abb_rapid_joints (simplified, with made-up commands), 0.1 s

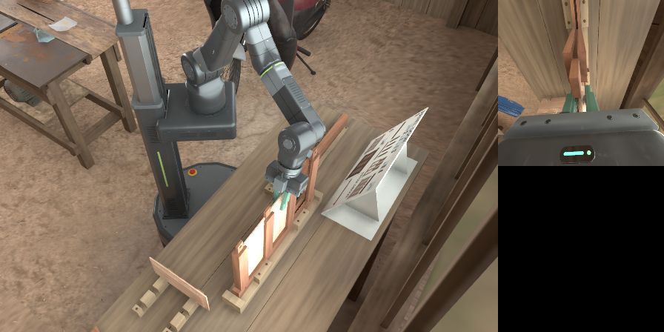R joints 56 45 73 -19 58 80, 292 -563 1039, -17 -22 -96, 80 -60 0, 14. Torso joints 534. Base. Camera 193 -1267 2072, 1 63 -77, 100 -4 -1
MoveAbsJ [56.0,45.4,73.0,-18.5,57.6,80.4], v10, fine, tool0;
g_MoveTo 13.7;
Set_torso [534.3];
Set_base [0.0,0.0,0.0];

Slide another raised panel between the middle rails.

MoveAbsJ [56.0,45.9,73.2,-18.7,56.9,80.7], v50, fine, tool0;
g_MoveTo 0.0;
Set_base [0.1,0.1,0.0];
